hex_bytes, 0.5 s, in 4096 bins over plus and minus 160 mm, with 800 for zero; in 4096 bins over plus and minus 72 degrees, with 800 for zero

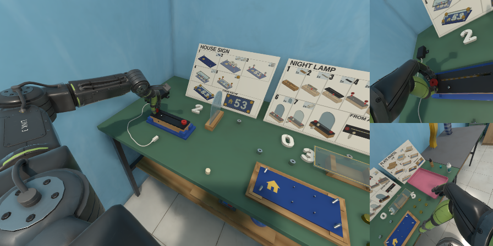R 473 198 -76, -6 65 76, 95 27 -16, 96, tips 15 -12 123, 21 106 124, 4 106 125, -13 107 122, -28 104 102. L -139 457 617, -1 100 0, -15 0 -99, 15, tips 16 -31 124, 25 -62 126, 5 -61 124, -10 -43 56, -22 -42 51. Base. Head 39 41. Camera 1305, 0 66 75, 100 0 0

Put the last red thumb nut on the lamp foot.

8008008008008008000008008008008008008008008008008008008008008008007FB7FC80C8007FDC5EFE1800800800800800800800800800800800800800800800800800800800800
